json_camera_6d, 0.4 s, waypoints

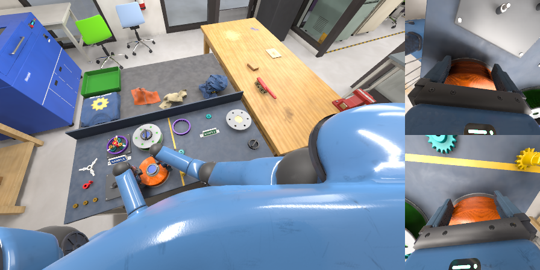R -236 188 898, 1 48 88, 54 74 -41, 94. L -393 274 851, -1 48 88, -53 -74 41, 94. Base. Camera 913, 0 -48 -88
{"right": {"position": [-0.236, 0.188, 0.898], "rotation": [0.844, -0.474, 0.250, 0.536, 0.739, -0.409], "gripper": 0.094}, "left": {"position": [-0.393, 0.274, 0.851], "rotation": [-0.847, 0.462, -0.263, -0.532, -0.743, 0.405], "gripper": 0.094}, "base": [0.000, 0.000, 0.000]}

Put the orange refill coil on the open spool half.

{"right": {"position": [-0.228, 0.162, 0.868], "rotation": [0.842, -0.474, 0.257, 0.540, 0.738, -0.404], "gripper": 0.094}, "left": {"position": [-0.401, 0.260, 0.816], "rotation": [-0.845, 0.469, -0.258, -0.535, -0.741, 0.406], "gripper": 0.094}, "base": [0.000, 0.000, 0.000]}
